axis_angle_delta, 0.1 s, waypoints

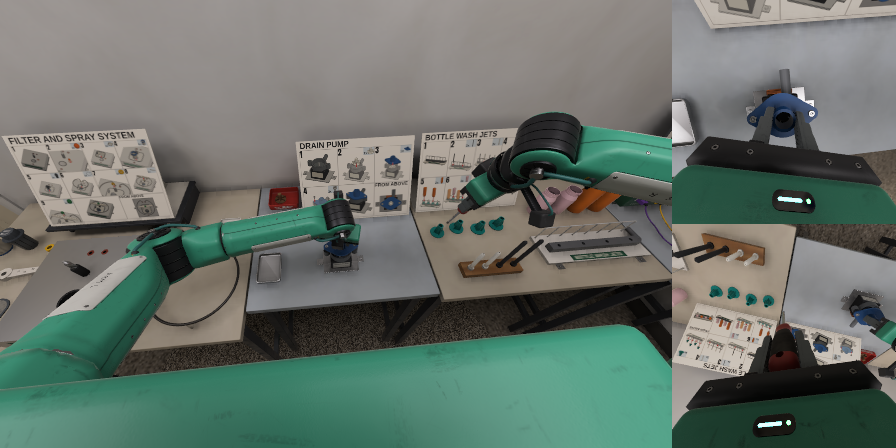R 467 -347 1216, 34 -8 -94, -33 92 -20, 33. L 543 -64 979, 29 -9 -95, -27 -96 0, 30. Base. Head -5 53. Camera 130 -10 1622, 60 -6 -80, -9 -100 0

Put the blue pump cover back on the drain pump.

right position: -0.1 0.0 0.1; rotation: 0.71 0.67 -0.20 0.2; gripper: 0.0
left position: 0.0 0.1 -0.4; rotation: -0.56 -0.83 0.01 0.4; gripper: 2.0
base: 0.0 0.0 0.0
head: -0.2 -0.1
